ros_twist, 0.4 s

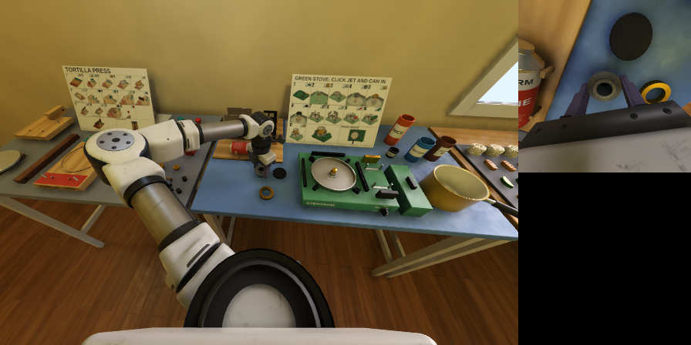R 713 -8 25, 1 -1 -100, -77 -63 0, 55. Base. Head 0 50. Camera 247 0 567, 64 0 -77, 0 -100 0

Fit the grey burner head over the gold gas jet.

twist: {linear: {x: -0.002, y: -0.017, z: 0.061}, angular: {x: 0.01, y: 0.00, z: 0.02}}
gripper: {position: 0.045}
cmd_vel: {linear: {x: 0.000, y: 0.000}, angular: {z: 0.000}}
head: {pan: 0.00, tilt: 0.00}
